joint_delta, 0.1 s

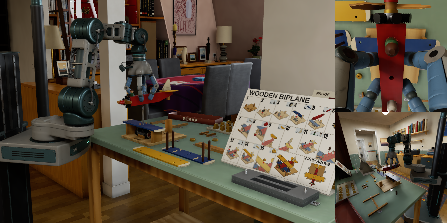R joints 20 -91 6 96 23 78 -51, 373 252 198, 7 -4 -100, -17 98 -5, 50, tips 0 -34 156, 35 0 157, 0 35 157, -34 0 157. Torso joints 553. Base. Camera 850 -1364 470, -21 96 -20, 98 22 0

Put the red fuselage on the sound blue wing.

R500504508499492500504485t500518493i471500487m500471487r528500488 B500500500
